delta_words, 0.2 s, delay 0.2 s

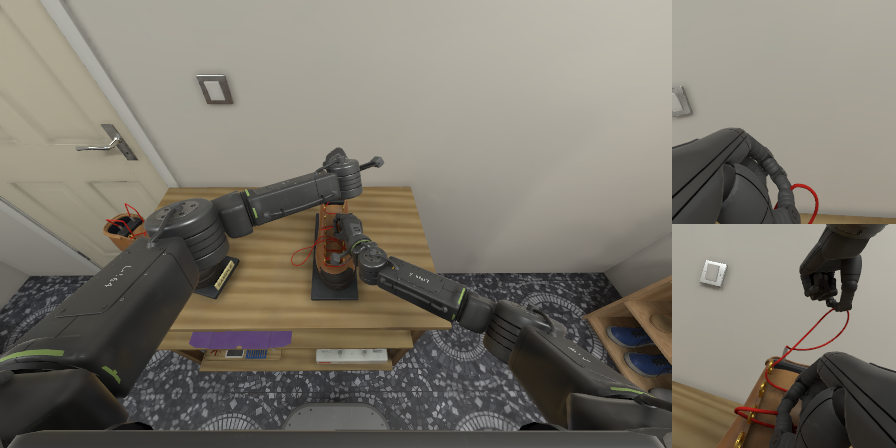R -6 569 465, -50 69 52, 8 -57 82, 0, tips 13 34 90, 16 41 91, 6 38 53, -8 36 47, -18 35 43. L 32 434 566, 30 80 52, 50 33 -80, 0, tips 14 -34 90, 17 -41 91, 5 -38 53, -9 -36 47, -18 -35 43. Base. Head 0 50. Camera 719, 0 77 64, 100 0 0

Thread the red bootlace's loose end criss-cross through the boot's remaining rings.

R right 0t503509496i502491493m500500500r500500500l500500500 L right 2 up 4 away 2 tipaway 1t502490495i502509493m500500500r500500500l500500500 B500500500 E500500
